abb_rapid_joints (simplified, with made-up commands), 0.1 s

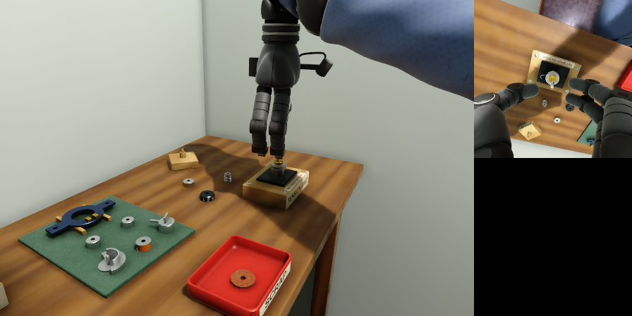R joints 20 -6 -10 88 -8 -109 -126, 793 -61 92, 1 0 -100, -81 58 -1, 48, tips 0 -36 163, 15 36 166, -15 34 166. Torso joints 930. Base. Camera 287 188 289, 88 -31 -37, -33 -94 1
MoveAbsJ [20.1,-6.2,-10.0,88.3,-7.8,-108.5,-125.5], v10, fine, tool0;
g_MoveTo 48.1;
Set_thumb [0.0,-35.8,162.7];
Set_index [15.2,35.6,166.4];
Set_middle [-15.2,34.1,165.9];
Set_torso [930.4];
Set_base [0.0,0.0,0.0];

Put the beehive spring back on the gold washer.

MoveAbsJ [21.6,-6.3,-10.9,88.9,-5.5,-110.8,-126.8], v200, fine, tool0;
g_MoveTo 64.9;
Set_thumb [0.0,-45.7,174.2];
Set_index [15.2,42.8,175.1];
Set_middle [-15.2,42.0,175.0];
Set_base [-0.1,-0.1,0.0];
